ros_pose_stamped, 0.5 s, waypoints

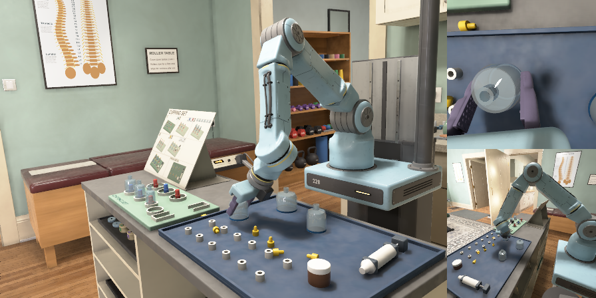R 546 20 43, 10 -56 -82, -98 -18 0, 51. Base. Camera 1108 762 373, -55 -81 -18, -82 57 -6
pose: {position: {x: 0.5462, y: 0.0202, z: 0.0429}, orientation: {x: 0.732, y: -0.612, z: 0.229, w: 0.194}}
gripper: {position: 0.0510}
base: {forward: 0.0000, left: 0.0000, turn_left: 0.000}

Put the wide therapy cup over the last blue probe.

pose: {position: {x: 0.5593, y: -0.0701, z: 0.0946}, orientation: {x: 0.732, y: -0.612, z: 0.229, w: 0.192}}
gripper: {position: 0.0471}
base: {forward: 0.0001, left: -0.0002, turn_left: 0.000}
